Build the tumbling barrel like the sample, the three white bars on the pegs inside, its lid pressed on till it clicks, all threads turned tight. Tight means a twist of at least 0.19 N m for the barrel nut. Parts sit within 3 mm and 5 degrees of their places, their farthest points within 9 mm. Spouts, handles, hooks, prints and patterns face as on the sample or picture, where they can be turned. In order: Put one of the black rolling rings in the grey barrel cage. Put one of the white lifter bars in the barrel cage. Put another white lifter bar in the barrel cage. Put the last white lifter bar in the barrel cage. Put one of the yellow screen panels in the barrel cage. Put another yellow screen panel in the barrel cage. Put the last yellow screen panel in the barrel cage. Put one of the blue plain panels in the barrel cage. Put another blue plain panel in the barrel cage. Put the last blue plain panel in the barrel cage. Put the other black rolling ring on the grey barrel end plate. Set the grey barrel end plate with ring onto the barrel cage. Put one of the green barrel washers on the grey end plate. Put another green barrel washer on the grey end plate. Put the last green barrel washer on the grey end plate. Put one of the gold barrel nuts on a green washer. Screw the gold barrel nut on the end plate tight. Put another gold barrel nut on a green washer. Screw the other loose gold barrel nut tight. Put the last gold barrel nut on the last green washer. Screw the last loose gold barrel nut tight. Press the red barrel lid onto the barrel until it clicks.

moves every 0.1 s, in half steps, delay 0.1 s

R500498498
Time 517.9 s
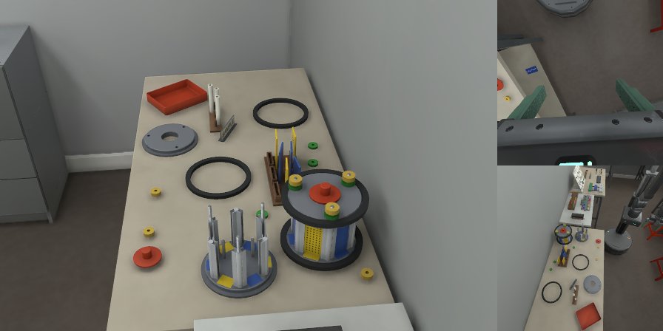C536 R336646461500600500401500514110e335549376

B501501498
B505505493
B510509485
B515514477
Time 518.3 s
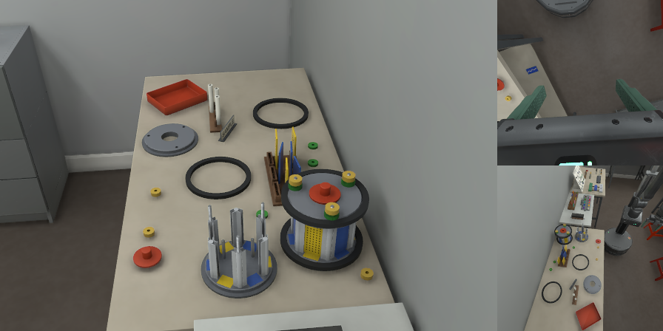C536 R337645462500600500401500516110e335549377

B520518470
B524522463
B529526456
B533529449
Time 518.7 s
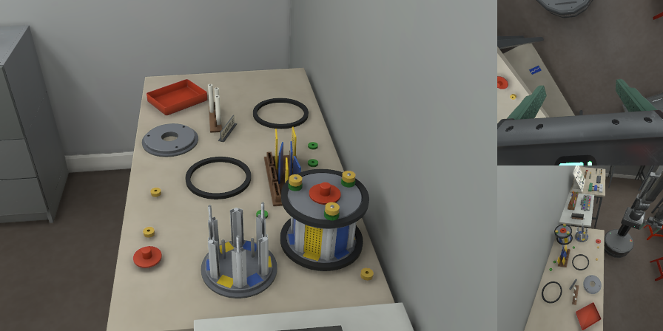C536 R343645472500600500403500526110e333549387

B537532444
B541535439
B545538434
B548540429
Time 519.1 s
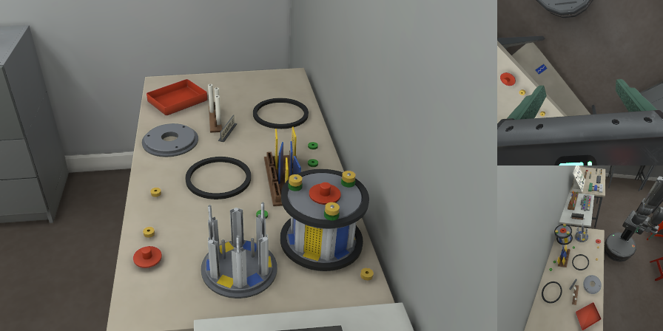C536 R356645488500600500409500542110e331549405

B550542425
B552543423
B554544421
B555545419
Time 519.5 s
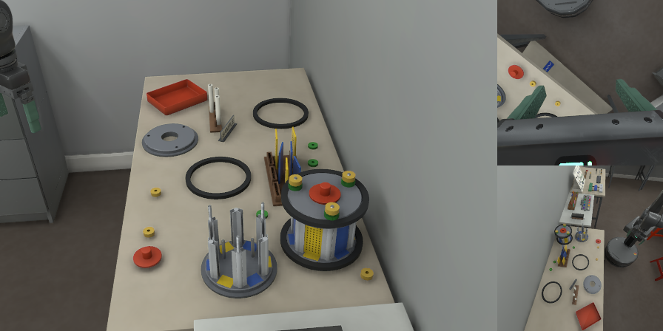C536 R376645506500600500421500562110e333549430

B555546417
B555546417
B556545418
B555545420
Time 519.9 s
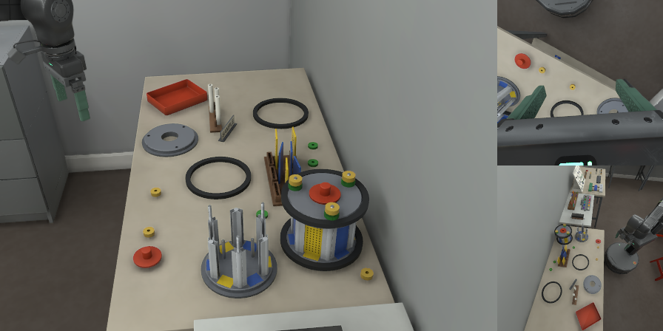C536 R403645519500600500439500580110e342549456

B553544422
R500500498 B551543424
B549541427
B546539431
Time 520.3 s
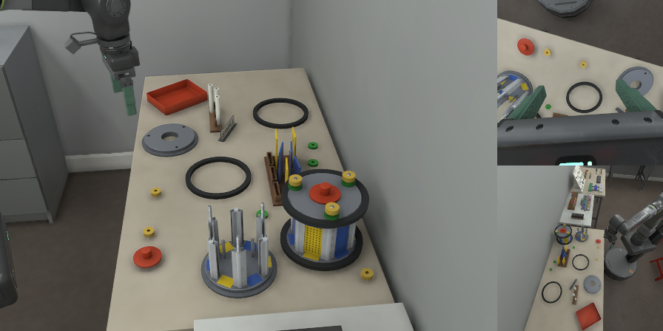C536 R431646524500600500460500592110e357549478

B543536436
B539534441
B535531446
B531527452
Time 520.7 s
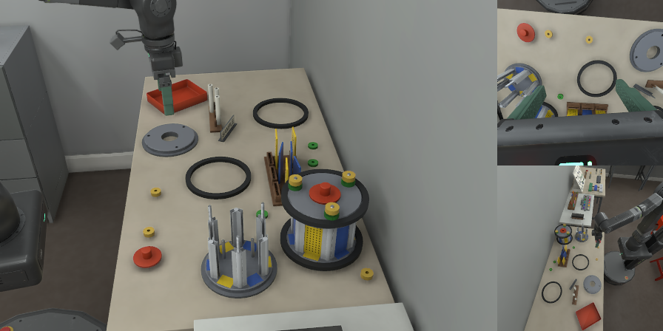C536 R454646524500600500478500598110e373549493

B527524459
B523520466
B518516473
B513512480
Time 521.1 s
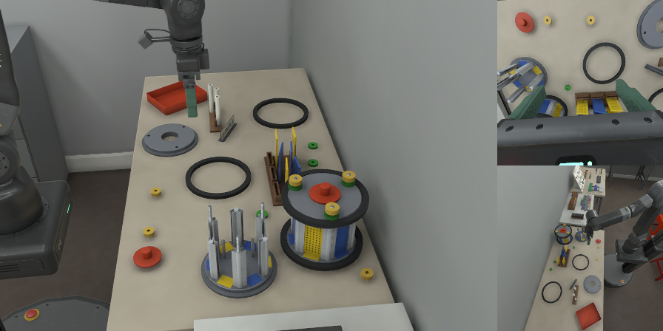C536 R468646522500600500490500599110e384549501

B507507488
B503503495
hold
hold
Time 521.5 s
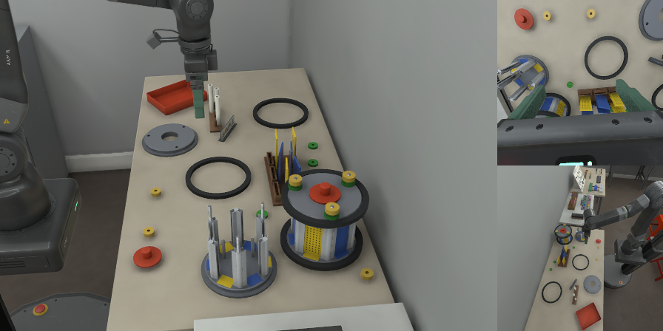C536 R471646521500600500493500600110e388549503

hold
R504510518500510506460
R511522537501520514460
R516530549500526520460
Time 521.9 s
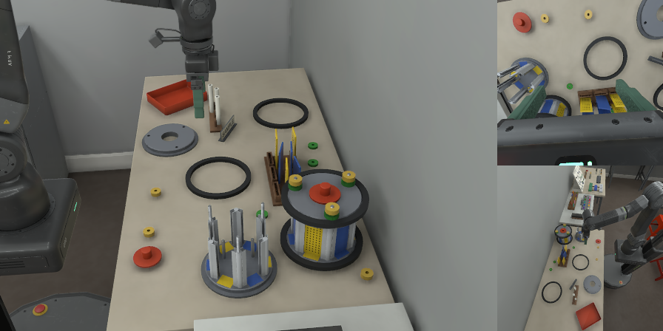C536 R472647523497600500498500600110e390550504

R518532554500528520500
R517532558502530520500
R517532560506530521460
R517532558506530521460
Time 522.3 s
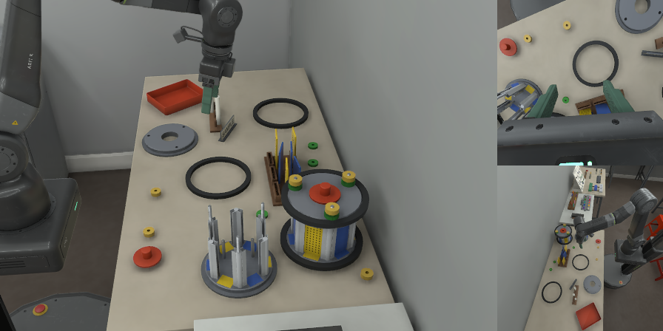C536 R476654535481598503520501598070e404556512

R517532558506530521460
R517532560508530521463
R519532560510530519500
R519530560511530517500
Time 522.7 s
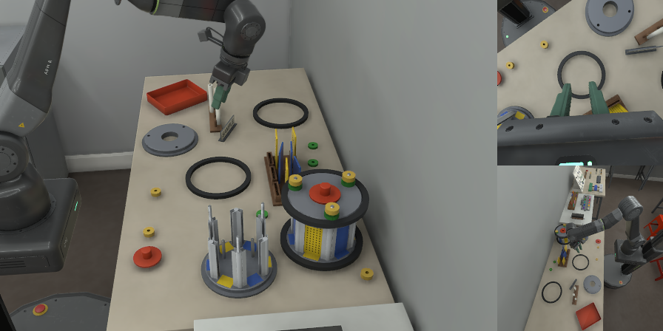C536 R480661547469594512539501592026e417564519

R519530560513528517500
R521532560515528517500
R521532560515530517500
R521530560515530517500
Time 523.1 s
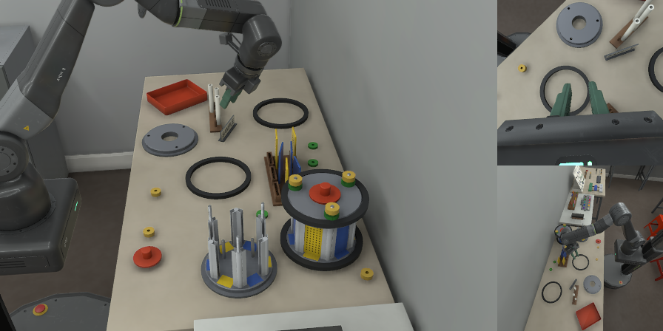C536 R485669562460587530561500580026e427573523

R523530560515530515500
R525530560517532513500
R523530560517532513500
R523530560517530511500
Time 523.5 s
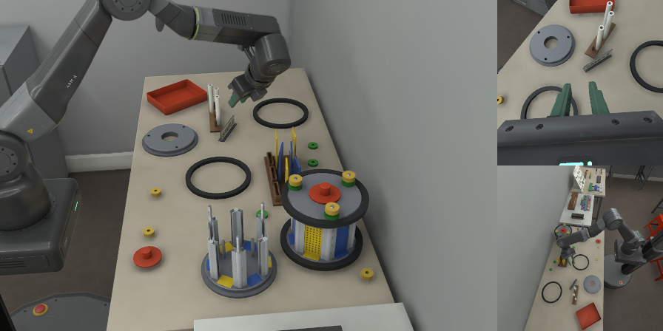C536 R491676576460577549577500563026e436581526

R525530560519530512500
R525530560521530510500
R527530560521530508500
R527530560519530508500
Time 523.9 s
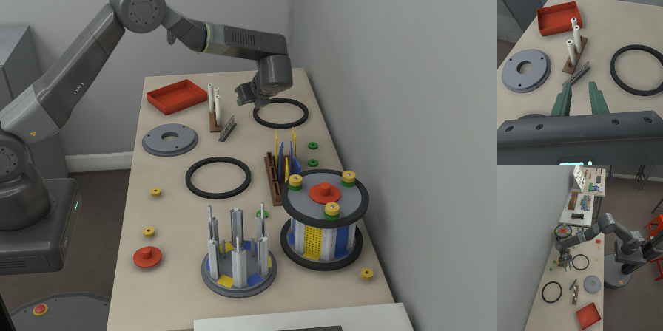C536 R496683590466566567589500545026e442589528

R527532558519532508500
R527534558522532506500
R527532556522530504500
R524530546518524501500
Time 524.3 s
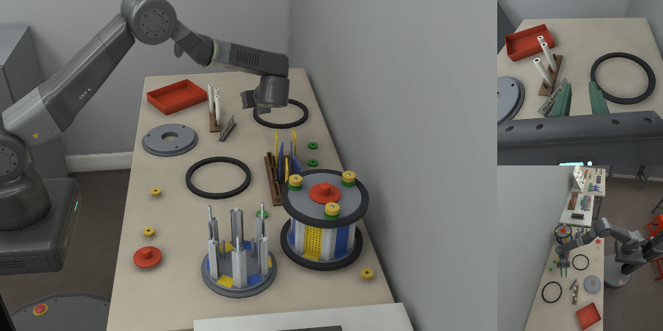C536 R503691603480553583597501523026e446597531

R517526534514518501500
R509514517508510501500
R502502504
hold
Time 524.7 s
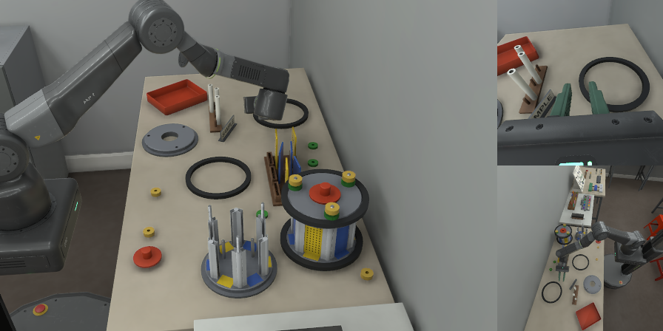C536 R506696610489545588599501512026e449603533

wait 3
R496496498
hold
R496496498
hold
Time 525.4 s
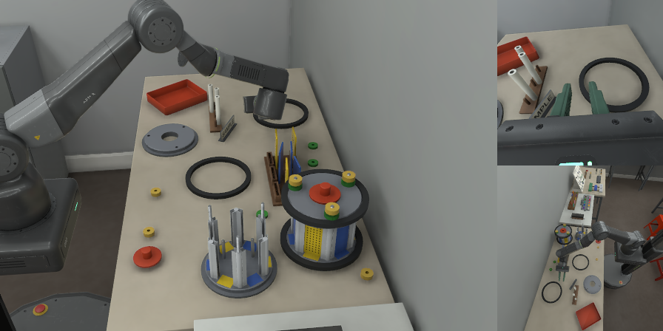C536 R506695610489546588599500512026e449603533

hold
hold
R497508514
R493520534
R491534555
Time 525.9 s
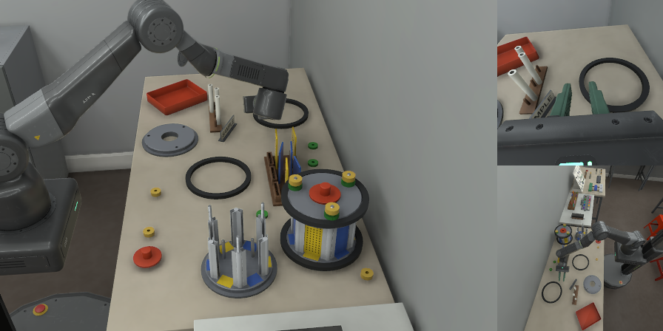C536 R506696611489546588599500512026e449603534

R490544567500502498500
R488548571
R491546565
R492538548
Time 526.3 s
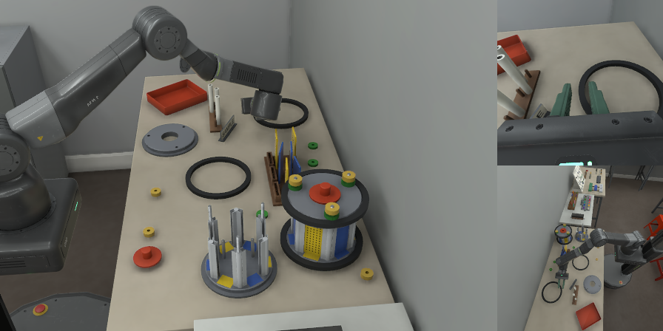C536 R504705625490546588599500512026e449612543

R494526530
R497512512
hold
hold
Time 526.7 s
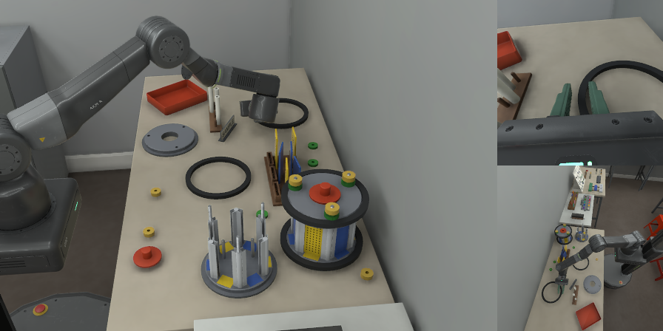C536 R503712633490546588599500512026e449619548

R498510498
R498522498
R498522498502500502500
R498512498502500500474
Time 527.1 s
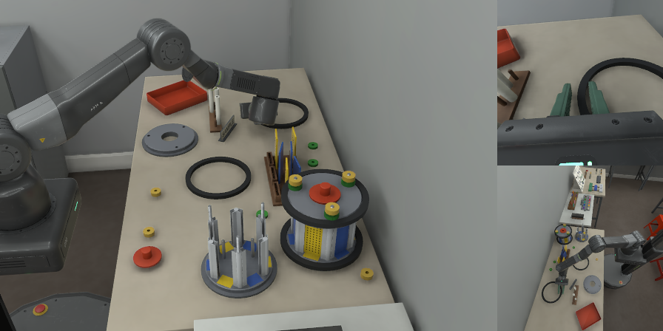C536 R503715633490546588599500512026e449621548

R498506498500500500500
hold
hold
hold
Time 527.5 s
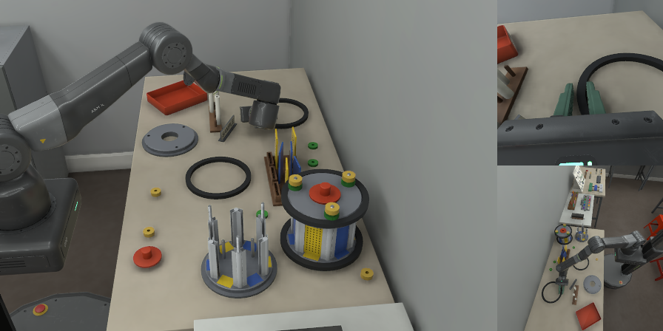C536 R503717633490545589599500511011e450623548

hold
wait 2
R498474498
R499446494
R496422476500506498500
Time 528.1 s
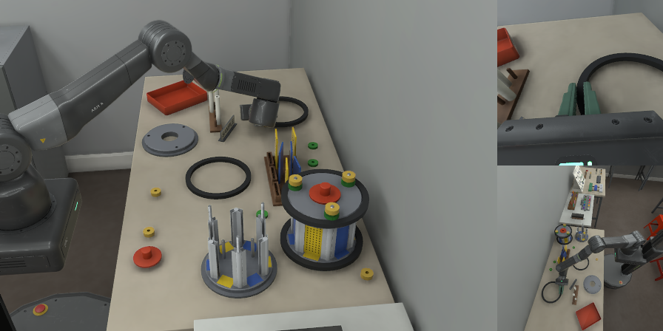C536 R503713633490545589599501511011e450622548

R494414453500512500500
R490418431500516500500
R489432415500518500500
R488442407500520500500
